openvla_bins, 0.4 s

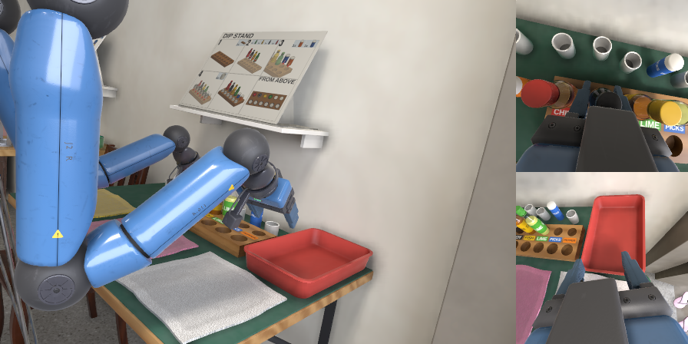R 37 89 767, 25 55 80, 88 22 -43, 70. L -161 72 1161, 30 74 60, 73 22 -65, 42. Base. Camera 384, 15 -97 -19

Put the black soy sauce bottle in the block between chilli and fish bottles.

128 128 128 128 128 128 190 128 128 128 128 128 128 154 128 128 128
